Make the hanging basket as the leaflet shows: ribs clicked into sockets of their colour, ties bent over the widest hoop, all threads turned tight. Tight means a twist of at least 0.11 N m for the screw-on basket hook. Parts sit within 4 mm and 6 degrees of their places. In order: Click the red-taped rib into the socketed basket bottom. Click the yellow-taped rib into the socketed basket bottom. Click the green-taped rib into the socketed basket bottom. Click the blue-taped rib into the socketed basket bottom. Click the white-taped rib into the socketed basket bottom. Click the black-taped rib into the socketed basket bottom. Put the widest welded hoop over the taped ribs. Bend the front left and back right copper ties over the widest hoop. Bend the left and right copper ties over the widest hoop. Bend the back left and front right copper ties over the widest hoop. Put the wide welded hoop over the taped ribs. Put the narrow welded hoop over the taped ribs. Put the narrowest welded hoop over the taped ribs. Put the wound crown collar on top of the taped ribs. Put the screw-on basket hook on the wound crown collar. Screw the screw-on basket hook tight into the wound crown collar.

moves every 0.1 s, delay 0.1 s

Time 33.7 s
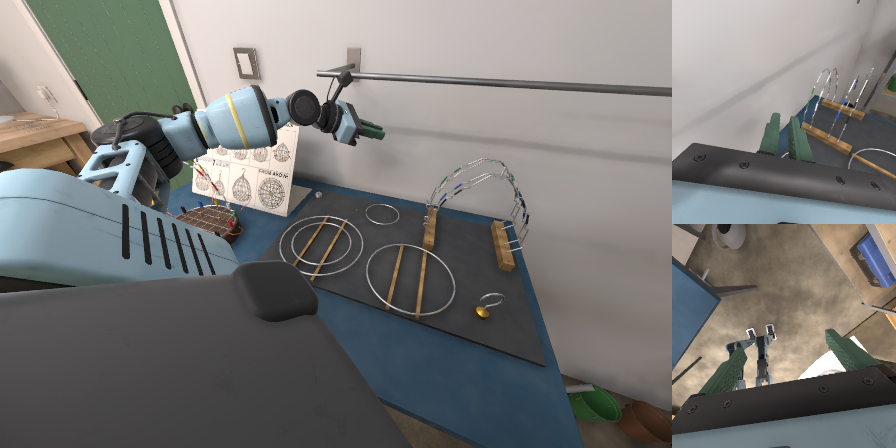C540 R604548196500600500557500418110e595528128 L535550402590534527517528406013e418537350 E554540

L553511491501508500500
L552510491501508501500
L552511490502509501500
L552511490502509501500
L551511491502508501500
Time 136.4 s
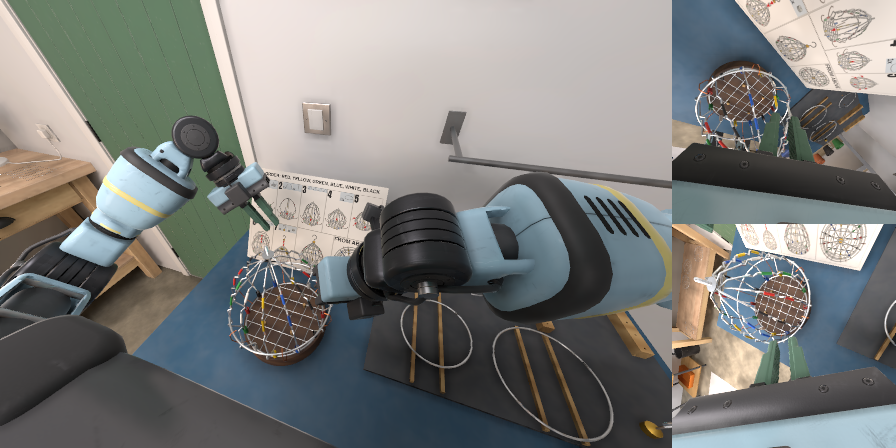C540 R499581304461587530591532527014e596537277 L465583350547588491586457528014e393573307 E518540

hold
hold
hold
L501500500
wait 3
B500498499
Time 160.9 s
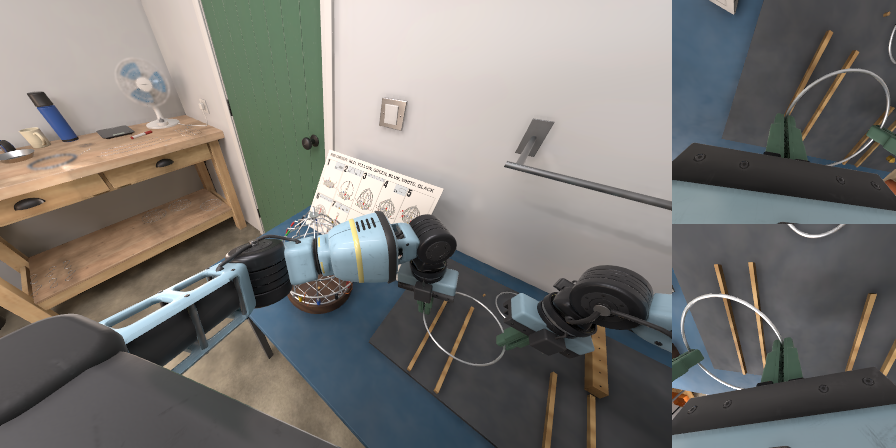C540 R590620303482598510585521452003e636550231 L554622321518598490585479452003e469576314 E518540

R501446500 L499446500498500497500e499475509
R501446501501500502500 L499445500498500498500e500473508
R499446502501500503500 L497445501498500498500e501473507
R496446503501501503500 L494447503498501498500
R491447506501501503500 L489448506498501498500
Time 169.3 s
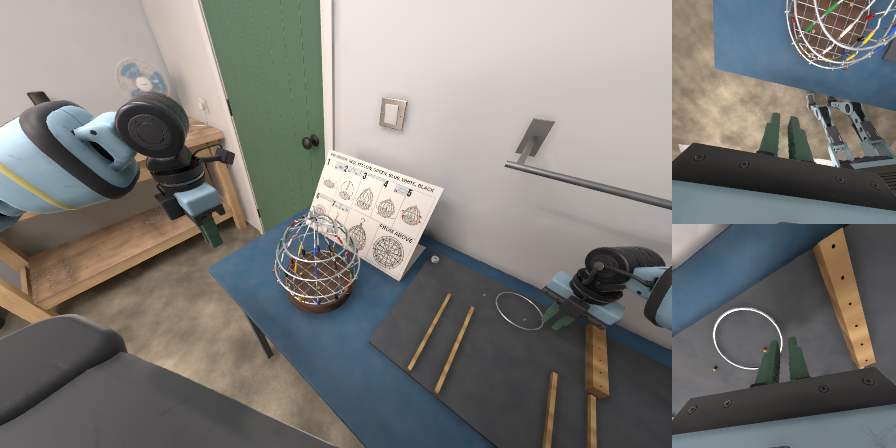C540 R634634319500600500555500416013e628554247 L442578331500600500575500434013e376544298 E518540

R500515501
R500511500
hold
hold
hold
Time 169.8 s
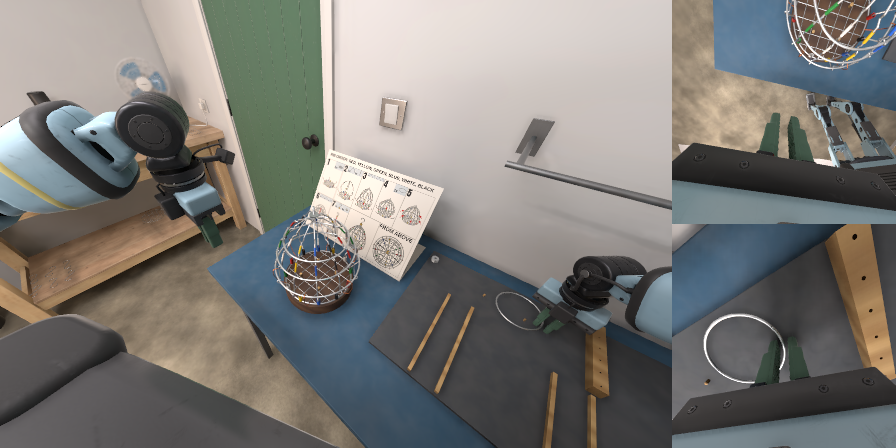C540 R634641320500600500555500416013e627557249 L442578331500600500575500434013e376544298 E518540

R500502500500500500487
hold
hold
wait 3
L500500500
hold
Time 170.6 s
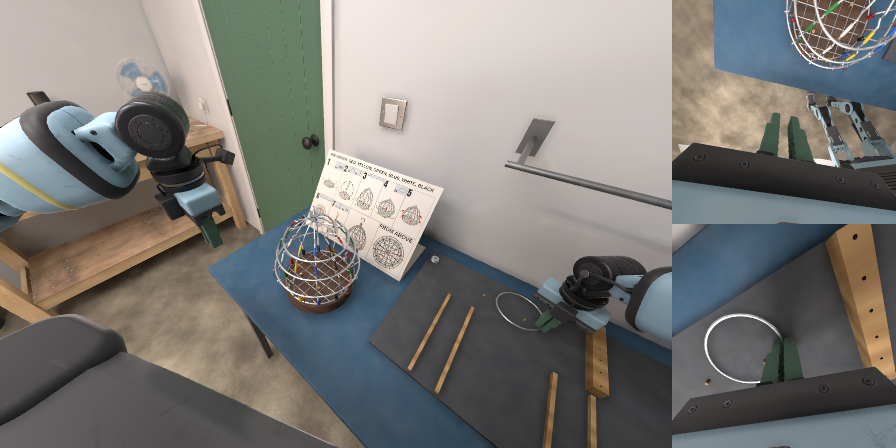C540 R634641320500600500555500416004e627557249 L442578331500600500575500434013e376544298 E518540

R500495499
R498482499e504486497
R490470497500498500500
R475468493500495500500
R463472489500493500500
R455473488500492501500
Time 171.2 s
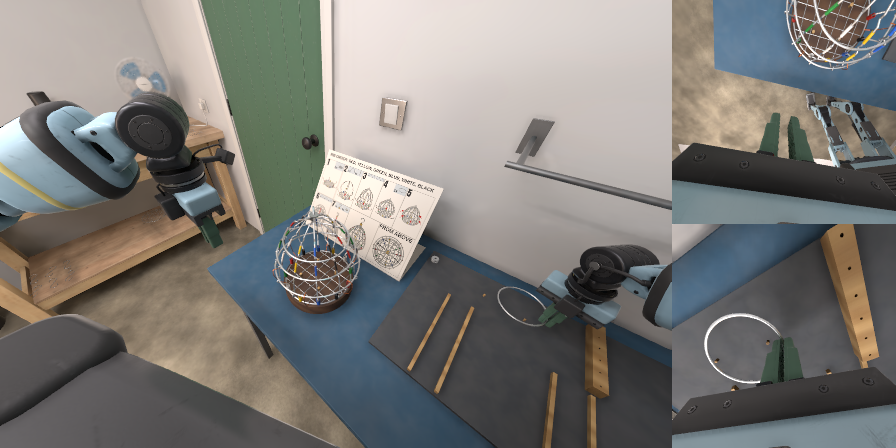C540 R629631319500600500557500418004e630550246 L442578331500600500575500434013e376544298 E518540

R452474486499492501500
R450474486499491501500
R450474486499491501500
R450474486500491501500e498484502
R450474486500491501500
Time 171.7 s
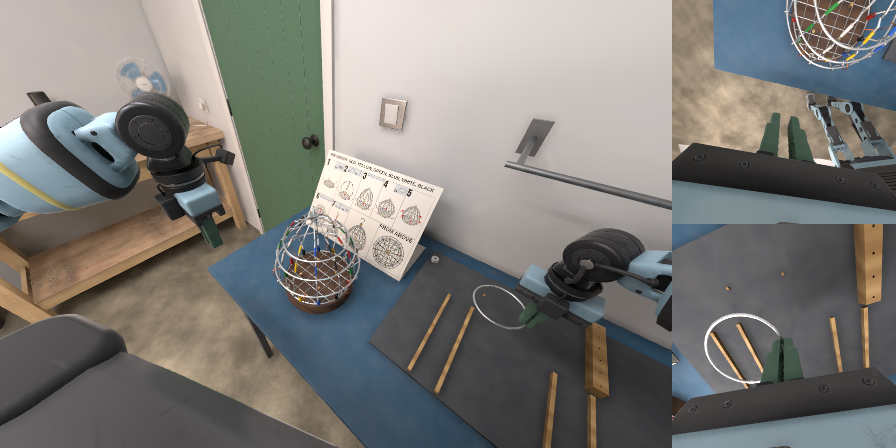C540 R604617312500600500570500428004e632543242 L442578331500600500575500434013e376544298 E518540

R450474486500491500500
R450475486499491500500
R450475486499491501500
R451475486499492501500e486484517
R451474486500492500500e483481519
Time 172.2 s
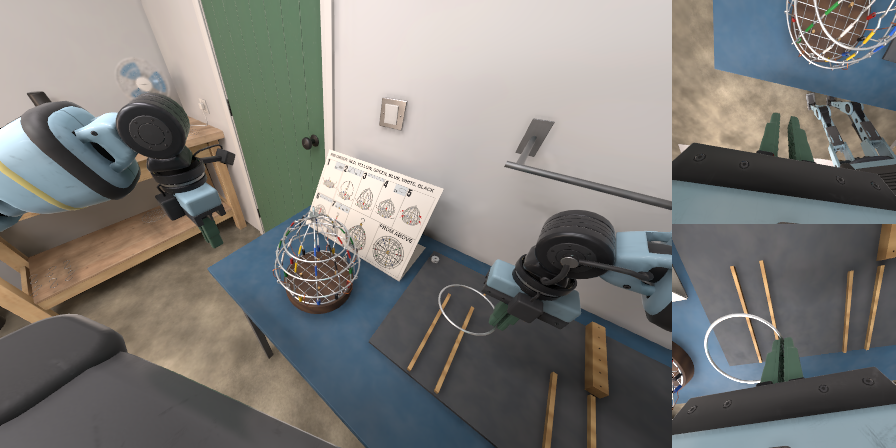C540 R574602303500600500581500442004e626533250 L442578331500600500575500434013e376544298 E518540

R450474486500491500500e481481520
R450475486500491501500
R451474486500491501500
R451475486499491500500
R451475486499491500500
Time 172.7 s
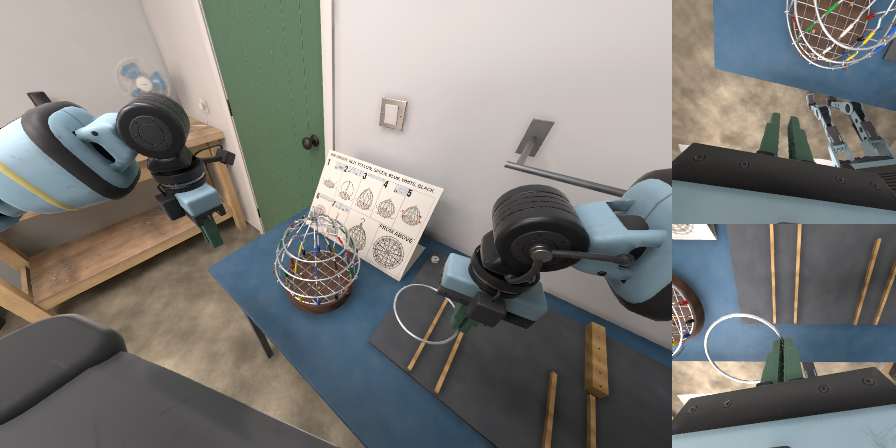C540 R551590297500600501589500455004e617526259 L442578331500600500575500434013e376544298 E518540

R451475487500492501500e466479520
R457477488500493501500e470480515
R466482490500494501500e475487512
R478488493500496501500
R491497497
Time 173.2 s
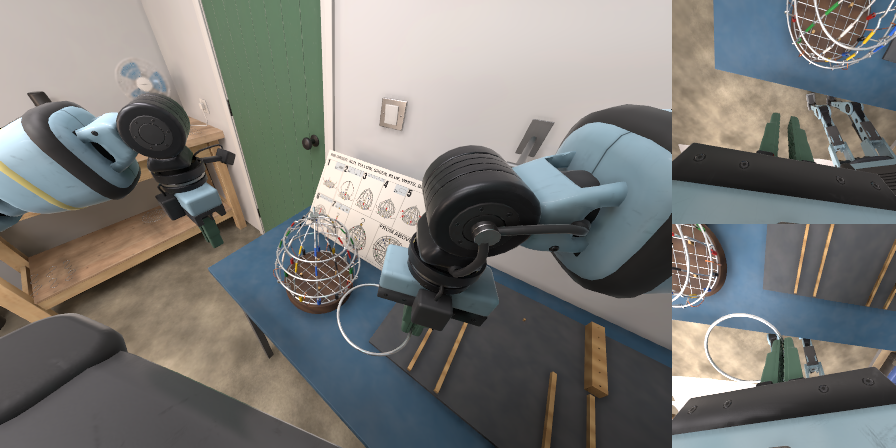C540 R527578290500600500595500468004e601516269 L442578332500600500575500434013e376544298 E518540

R498498500500499500500
hold
hold
B501502499
B504506496
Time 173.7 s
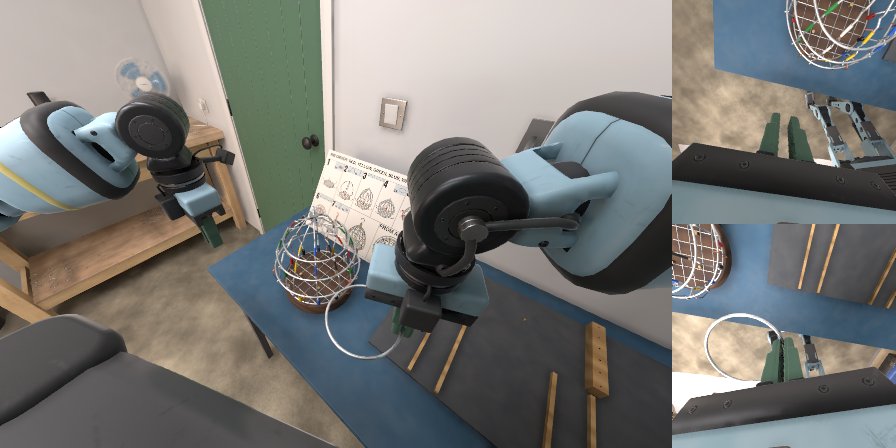C540 R524576289500600500595500470004e599516269 L442578331500600500575500434013e376544298 E518540

B508511491
B512517485
B516522481
B519527477
B522530474
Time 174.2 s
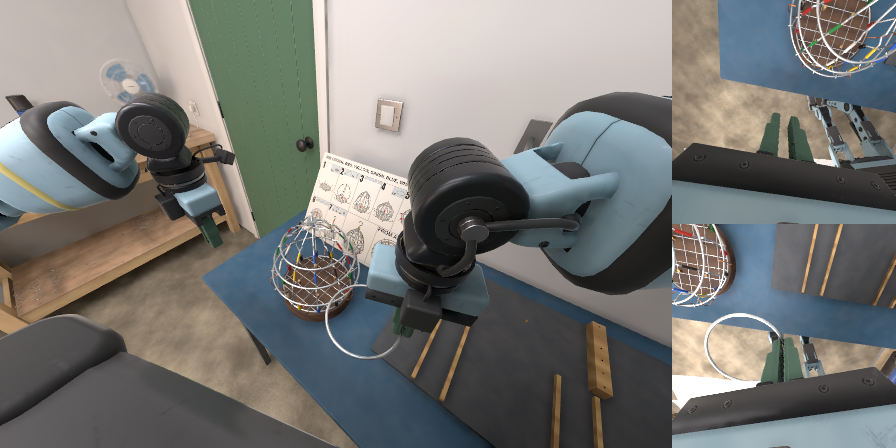C540 R524576289500600500595500470004e599516270 L442578331500600500575500434013e375544298 E518540

R500500501 B524533472
B525535470
B526536469
B526535470
B525534471
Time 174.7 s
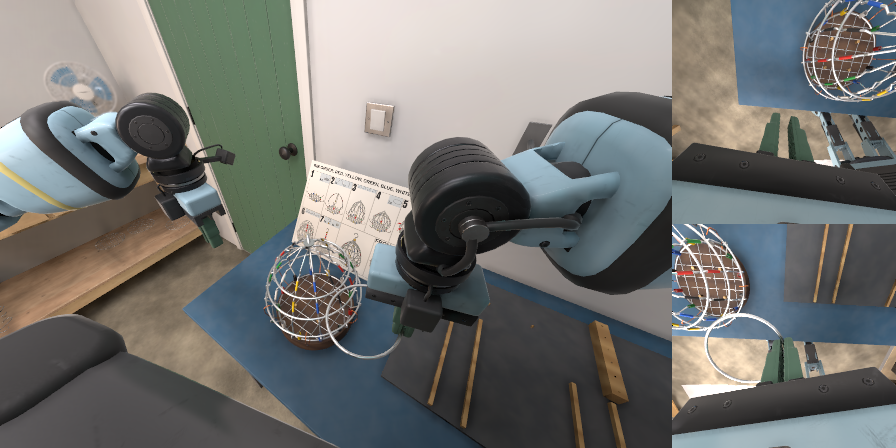C540 R525576289500600500595500470004e599516269 L442578331500600500575500434013e376544298 E518540

B523531473
B521528475
B518525479
B514521483
B510515487
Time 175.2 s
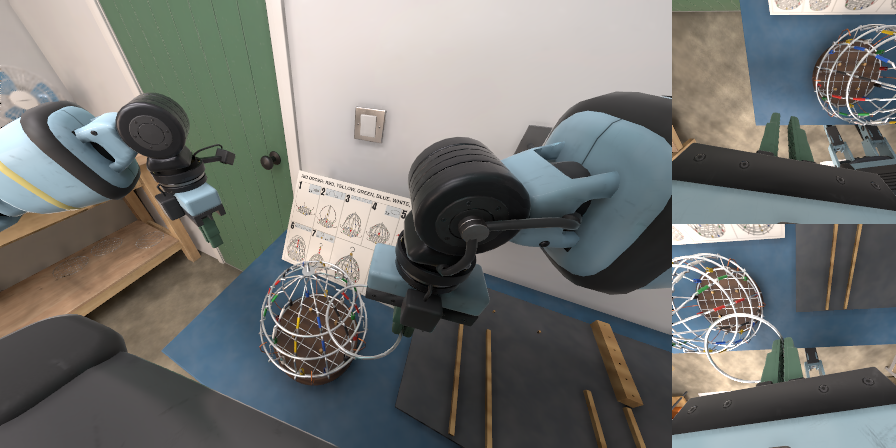C540 R525576289500600500595500470004e599516269 L442578331500600500575500434013e376544298 E518540

B506509492
hold
hold
hold
hold
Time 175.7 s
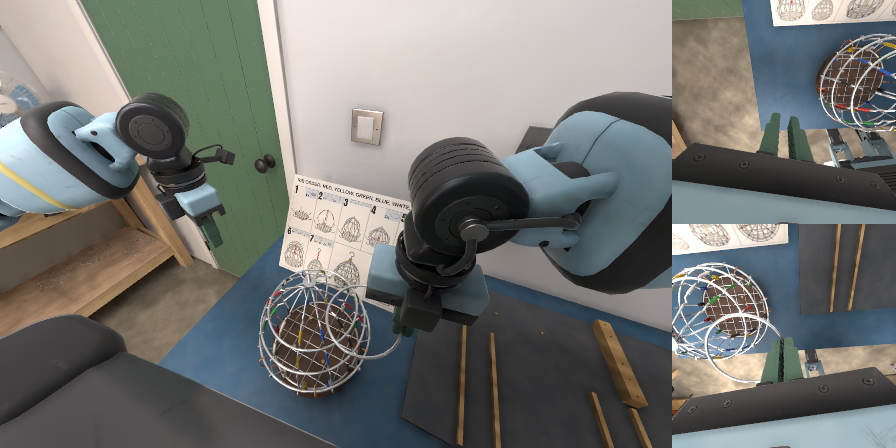C540 R524576289500600500595500470004e599516269 L442578331500600500575500434013e376544298 E518540

hold
hold
hold
R498499501
R489494509500498500500
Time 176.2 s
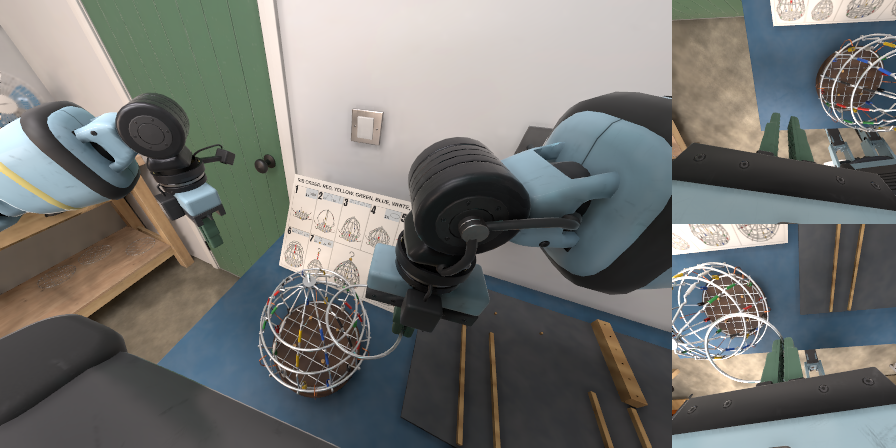C540 R525576289500600500595500470004e599516269 L442578331500600500575500434013e376544298 E518540

R478487519500497500500
R468482528500496500500
R464481532500495500500
R465491531501494500500e460498514
R470505526501495500500
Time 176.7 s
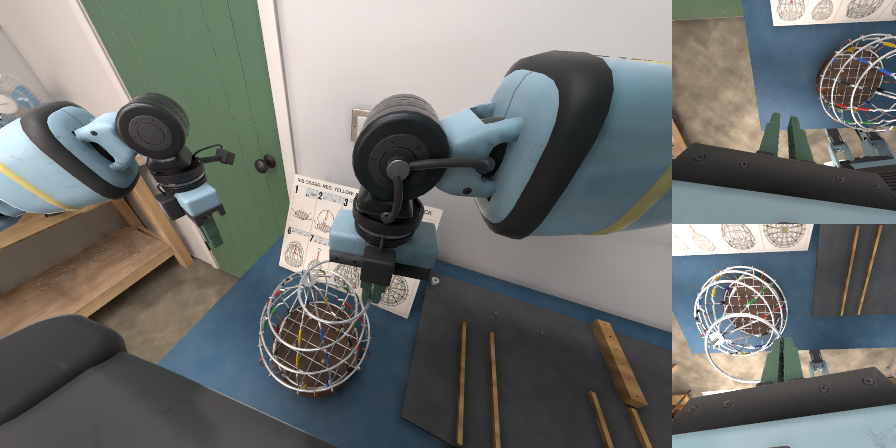C540 R512569300500600499597500475004e585514275 L442578331500600500575500434013e376544298 E518540

R482518516501497500500
R493524506
R500518501
R501507499
hold
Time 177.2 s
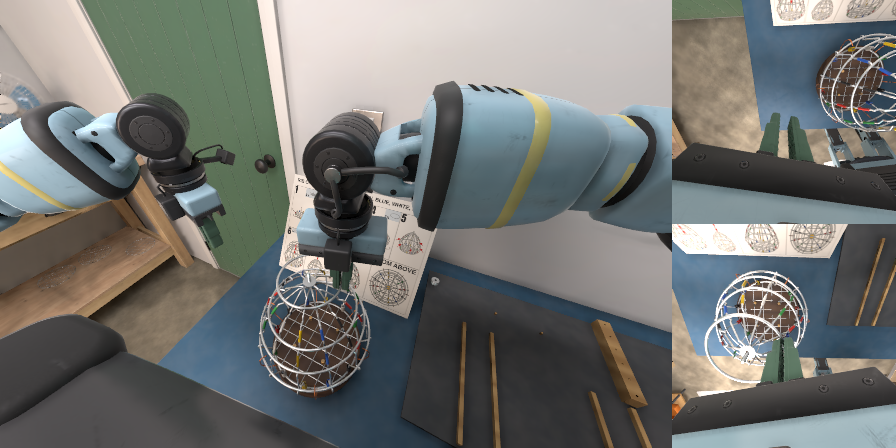C540 R504576307500600500598500480004e576519280 L442578331500600500575500434013e376544298 E518540

hold
hold
hold
hold
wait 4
R500503499498500496500
